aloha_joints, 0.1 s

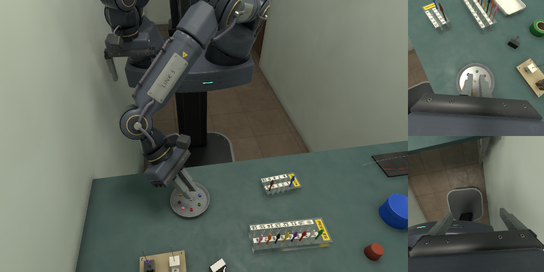R joints 88 -57 79 139 44 59 -39, 260 -165 187, 0 0 -100, 0 -100 0, 110. L joints -30 80 3 59 -60 70 -55, 583 -17 47, 29 49 -82, 86 -51 0, 14. Torso joints 553. Camera 936 -3 599, -70 5 -71, 7 100 0
[-0.531, 1.404, 0.045, 1.026, -1.044, 1.215, -0.962, 0.13, 1.544, -0.999, 1.383, 2.428, 0.767, 1.021, -0.682, 1.00, 0.553]

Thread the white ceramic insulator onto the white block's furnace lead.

[-0.526, 1.418, 0.040, 1.025, -1.048, 1.202, -0.955, 0.13, 1.544, -0.999, 1.383, 2.428, 0.767, 1.021, -0.682, 1.00, 0.553]
